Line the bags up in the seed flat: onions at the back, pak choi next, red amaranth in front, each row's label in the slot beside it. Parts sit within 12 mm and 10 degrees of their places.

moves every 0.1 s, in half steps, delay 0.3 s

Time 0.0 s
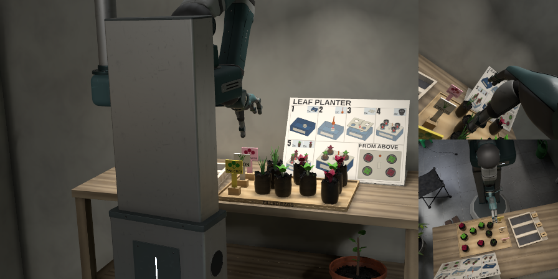C514 R529603727519588544542452577096t515488623i521606624m504606625e524487706

hold
B500500498
B500500493
B500500485
B500500477
B500500470
B500500463
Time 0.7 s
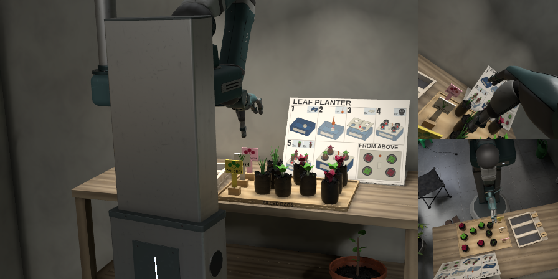C514 R531603726520588544543452576096t515488623i521606624m504606625e525487706

R503500499 B500500456
B500500450
B500500444
B500500439
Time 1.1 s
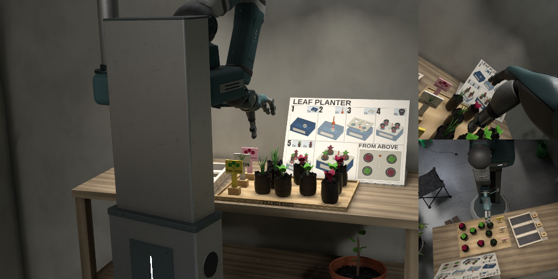C514 R544603719525588541553452570096t515488623i521606624m504606625e534487700

B500500434
B500500430
B500500426
B500500422
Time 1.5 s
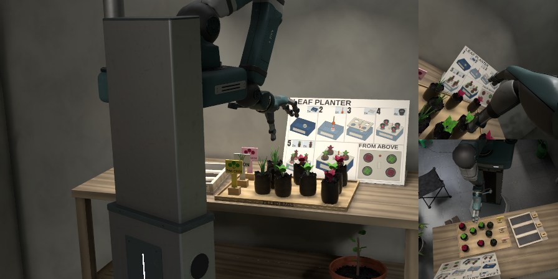C514 R558603707532588536563452561096t515488623i521606624m504606625e547487690

B500500419
B500500417
R501500498 B500500416
B500500415
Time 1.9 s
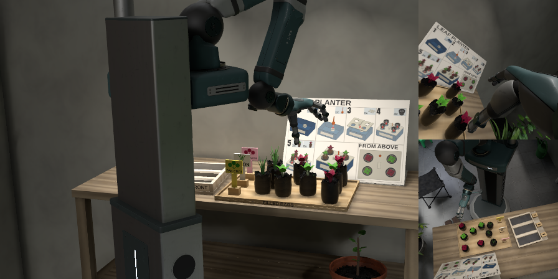C514 R575603688539588528576452544096t515488623i521606624m504606625e560487673

R501500498500500500500 B500500415
B500500416
B500500417
B500500419
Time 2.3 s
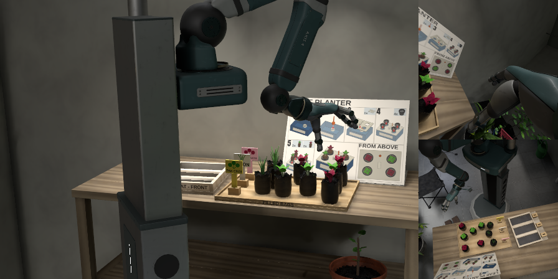C514 R589603662545588517584452524096t515488623i521606624m504606625e570487652

B500500422
B500500425
B500500429
B500500433
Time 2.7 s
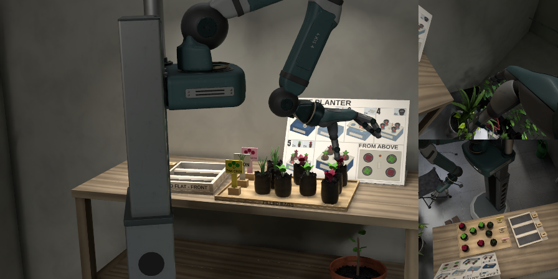C514 R595603635548588506588452503096t515488623i521606624m504606625e575487629

B500500439
R499500502 B500500444
B500500450
B500500456
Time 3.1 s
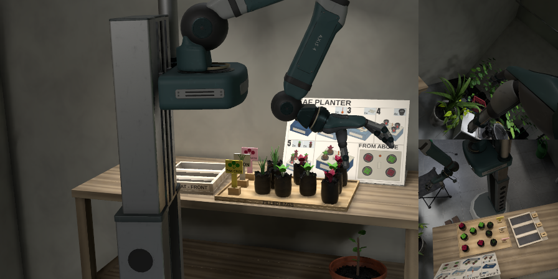C514 R595603612548588496586452485096t515488623i521606624m504606625e574487611

B500500463
B500500469
B500500476
B500500484
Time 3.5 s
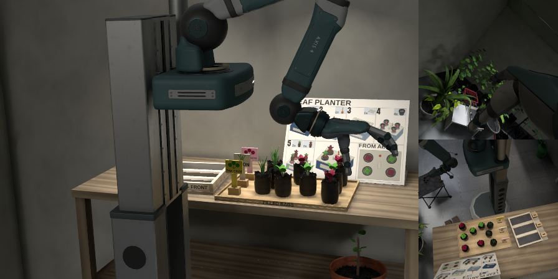C514 R592603597547588490584452474096t515488623i521606624m504606625e571487598

R501498503 B500500492
B496500498
R500500500 B486500500
B477500500
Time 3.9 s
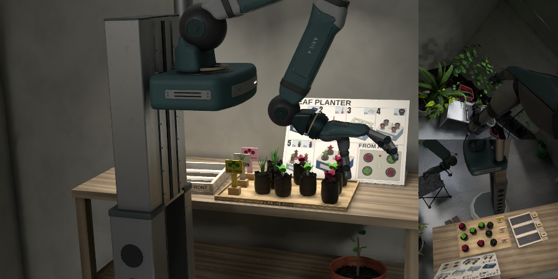C514 R591603591546588487582452469096t515488623i521606624m504606625e570487594

B478500500
hold
hold
hold
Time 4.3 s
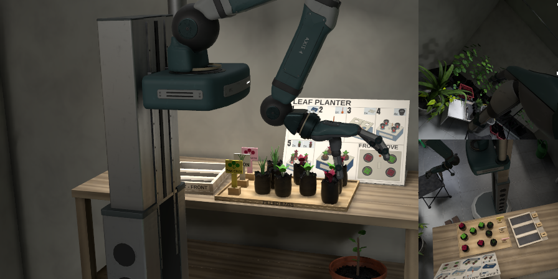C514 R583603594547588487582452469096t515488623i521606624m504606625e563487596

hold
hold
hold
hold
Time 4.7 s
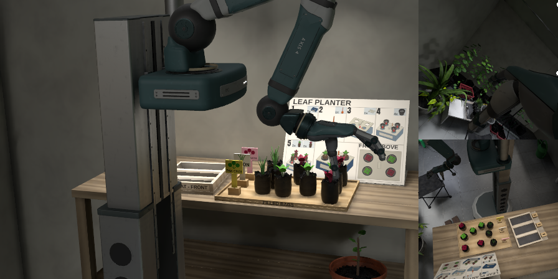C514 R584603594546588487582452469096t515488623i521606624m504606625e563487596

hold
hold
hold
R503502522501494503500t500506501i500494501m500493500
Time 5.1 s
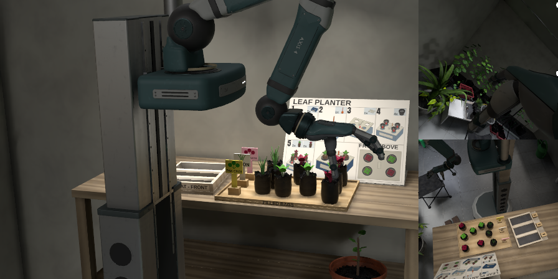C514 R584603594546588487582452469096t515488623i521606624m504606625e563487596

R505504546501486503500t500512501i500488501m500488500
R506506568501480503500t500512501i500486501m500488500
R507508583502476505500t500513500i500489500m500488500
R506510596502472507500t500512500i500489500m500488500
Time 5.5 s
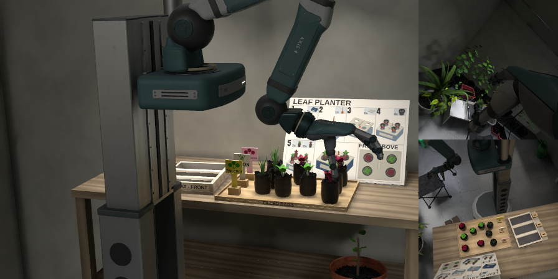C514 R584603599546588490584453473091t515494624i521599626m504600625e564487600

R506510604502470507500t500512500i500489500m500488500
R502510607502470507500t500513500i500489500m500488500
R500510608502470507500t500511500i500489500m500488500
R498510607502470507500t500510500i500488500m500488500
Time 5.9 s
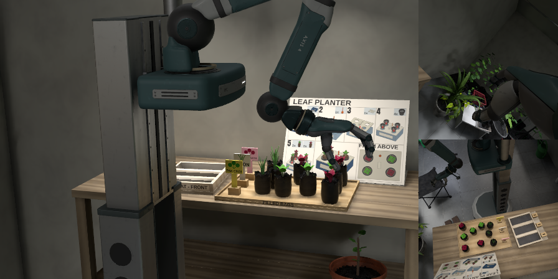C514 R585606618543590500590457490061t515509624i521584626m504585625e566487615

R496510607502470507500t500509500i500489500m500489500
R492510607502470507500t500508500i500494500m500495500
R487510608501470509500t500503500i500497500m500496500
R483510607499470508500i500498500m500499500
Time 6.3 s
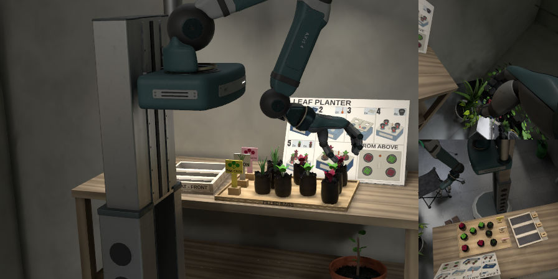C514 R585608641537592510592462510034t515522625i521570626m504570625e565486633

R480510605499470508500t500504499i500495499m500497499
R475512606499472508500t500501500i500499500m500499500
R471512604499472508500t500502500i500501500
R468512603499472508500
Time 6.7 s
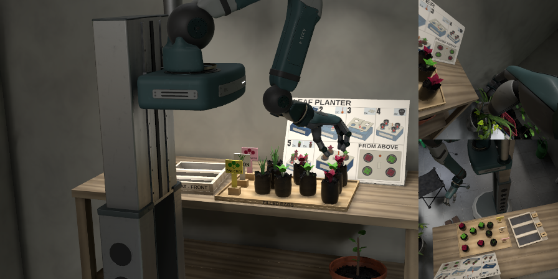C514 R582610664529594516590467530026t515526624i521565626m504567625e559484650

R462512601497474508500
R458512600497474508500
R453512598497474508500
R447512596495474509500
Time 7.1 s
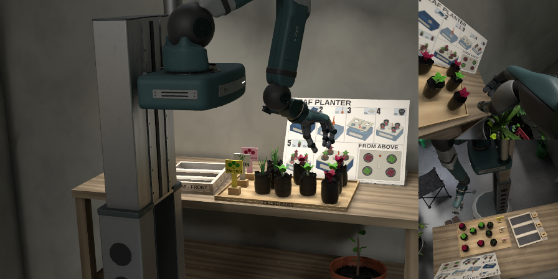C514 R575613685520596520583473549024t515527624i521566626m504566625e551483664

R444512593495474509500
R441512589495476507500
R435512587495476507500
R430512583495476507500
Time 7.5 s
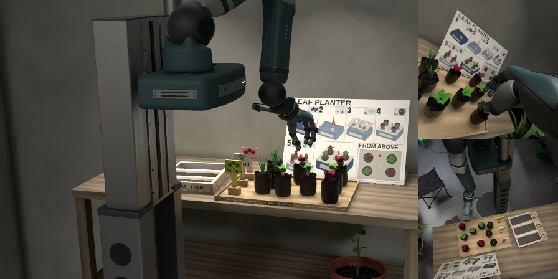C514 R563617708509598519572481566024t515528624i521566626m504566625e541483675

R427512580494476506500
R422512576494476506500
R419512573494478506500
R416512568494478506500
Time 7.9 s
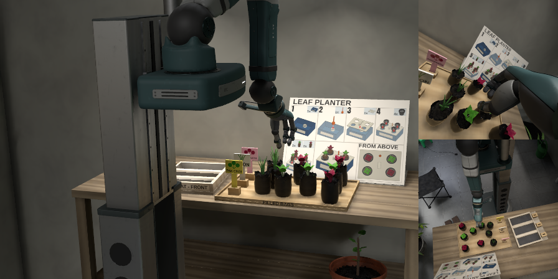C514 R550619723502599516562486578024t515528624i521566626m504566625e530484684

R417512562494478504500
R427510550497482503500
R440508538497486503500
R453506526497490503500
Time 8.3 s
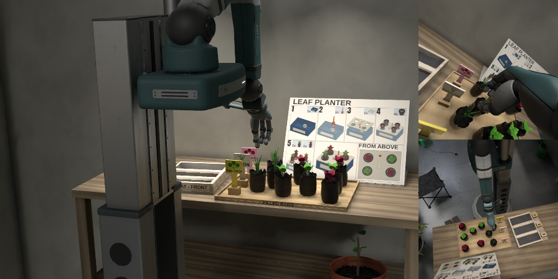C514 R533622738496599510548493587024t515528624i521566626m504566625e519485692

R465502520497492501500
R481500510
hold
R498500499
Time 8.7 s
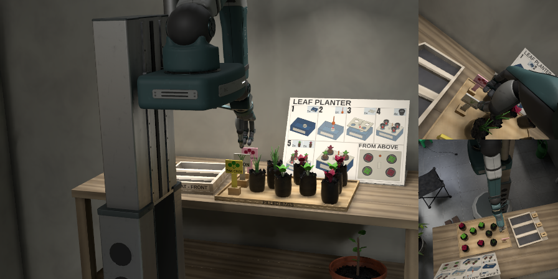C514 R523624744494600507541496591024t515528624i521566626m504566625e512486695

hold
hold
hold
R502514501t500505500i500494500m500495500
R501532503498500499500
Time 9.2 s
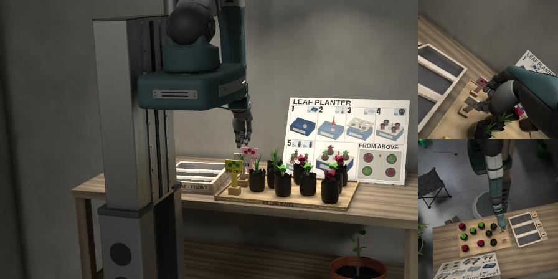C514 R522624744494600507540496592024t515528624i521566626m504566625e512487695

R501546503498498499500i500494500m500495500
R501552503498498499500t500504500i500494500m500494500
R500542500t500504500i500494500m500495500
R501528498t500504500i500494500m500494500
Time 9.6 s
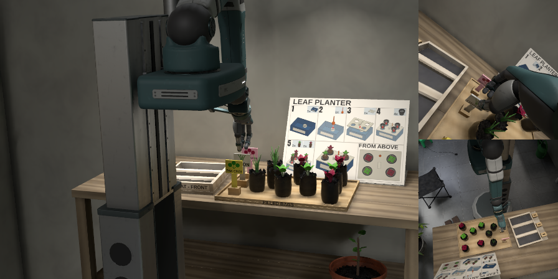C514 R523630745494600506539497592014t515532624i521561626m504562625e513492697

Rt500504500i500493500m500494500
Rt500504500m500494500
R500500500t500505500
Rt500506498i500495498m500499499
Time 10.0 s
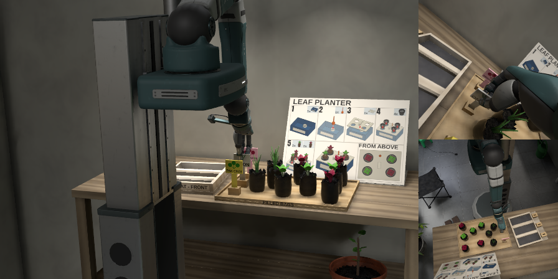C514 R523636745494600506539497592004t516536624i521554626m504555626e513498699

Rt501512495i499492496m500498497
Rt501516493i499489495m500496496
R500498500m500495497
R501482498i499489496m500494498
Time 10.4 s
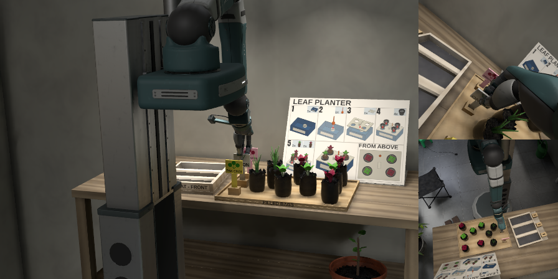C514 R523636745494600506539497592000t515537625i521552626m504553626e513498699

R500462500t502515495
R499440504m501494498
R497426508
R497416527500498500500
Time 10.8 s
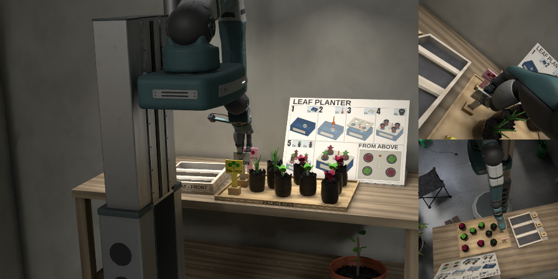C514 R523632745494600506539497592000t515538624i522551626m503553625e513495698

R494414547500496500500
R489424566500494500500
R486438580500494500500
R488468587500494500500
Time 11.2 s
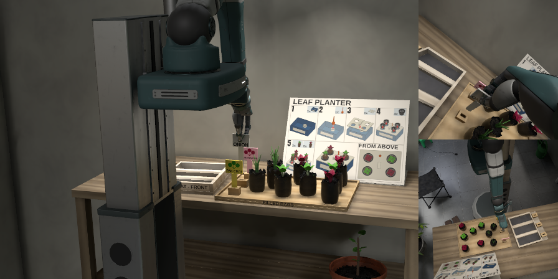C514 R522615750494600506538497593000t515538624i522551626m504553625e510481692

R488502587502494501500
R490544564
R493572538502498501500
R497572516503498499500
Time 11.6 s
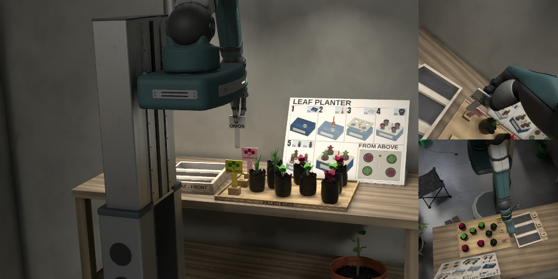C514 R520608768493600506534497594000t515538624i522551626m504553625e506481693

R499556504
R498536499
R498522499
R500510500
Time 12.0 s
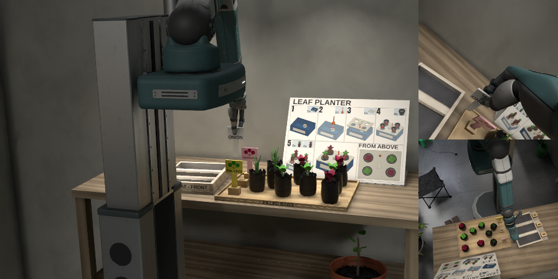C514 R519622774494600506532496595000t515538624i522551626m504553625e507494699

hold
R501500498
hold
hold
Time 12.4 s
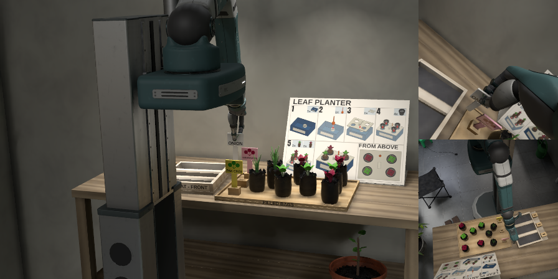C514 R519625774494600507532496595000t515538624i522551626m504553625e507497700

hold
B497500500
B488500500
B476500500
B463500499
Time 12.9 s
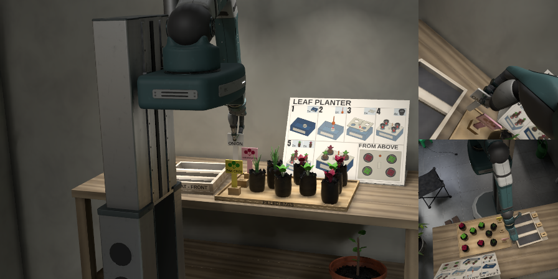C514 R519625774494600507532496595000t515538624i522551626m504553625e507497700

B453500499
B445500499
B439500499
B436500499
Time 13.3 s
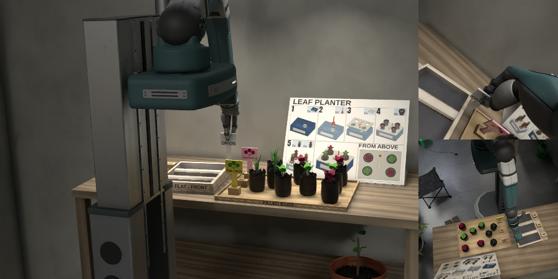C514 R508625778493600507532496595000t515538624i522551626m504553625e493497705

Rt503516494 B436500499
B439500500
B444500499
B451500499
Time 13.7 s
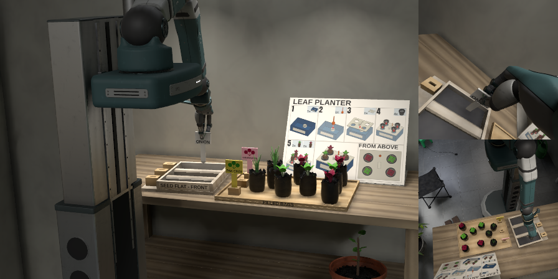C514 R483625787494600507532496594000t515538624i522551626m504553625e468497715

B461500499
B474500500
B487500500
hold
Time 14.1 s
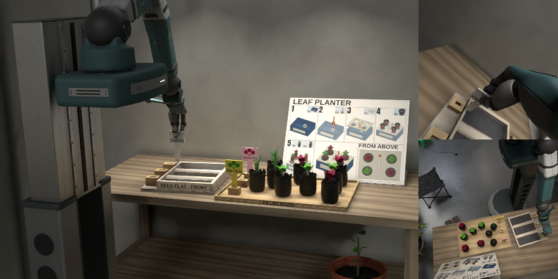C514 R462625795494600507533496594000t516538624i522551626m504552625e448497722

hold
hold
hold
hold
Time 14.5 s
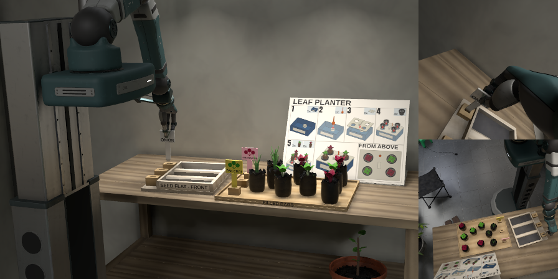C514 R458625797494600507533496594000t516538624i522551626m504552625e445497723

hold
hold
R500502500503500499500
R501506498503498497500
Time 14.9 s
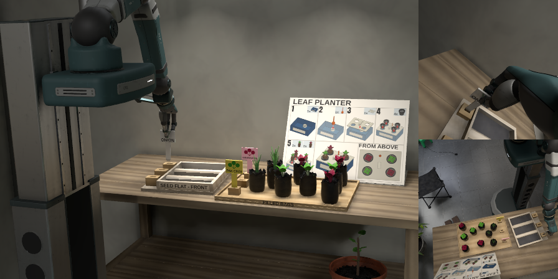C514 R457625797494600507533496594000t516538624i522551626m504552625e445497723

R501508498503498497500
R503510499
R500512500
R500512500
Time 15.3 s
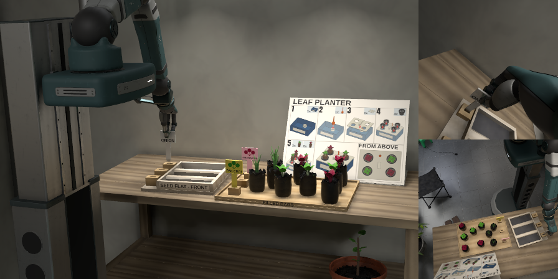C514 R458626796495600508532494595000t516538624i522551626m504552625e445498724

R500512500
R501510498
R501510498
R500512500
